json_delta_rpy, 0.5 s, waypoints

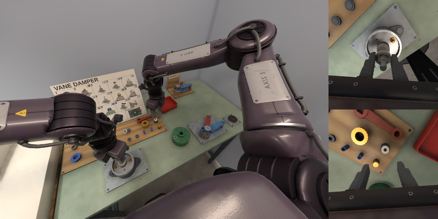R 524 -180 101, 0 0 -100, 60 -80 0, 55. L 351 57 126, 0 0 -100, -70 -72 0, 30. Base. Camera 128 -36 569, 62 -30 -73, -44 -90 0

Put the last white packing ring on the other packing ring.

{"right": {"position": {"x": -0.3, "y": 0.3, "z": -0.2}, "rotation": {"roll": -0.1, "pitch": -0.2, "yaw": 0.0}}, "left": {"position": {"x": 0.0, "y": 0.0, "z": -10.0}, "rotation": {"roll": -0.1, "pitch": -0.1, "yaw": -0.1}, "grip": 0.00}, "base": {"forward": -0.1, "left": -0.2, "turn_left": 0.0}}
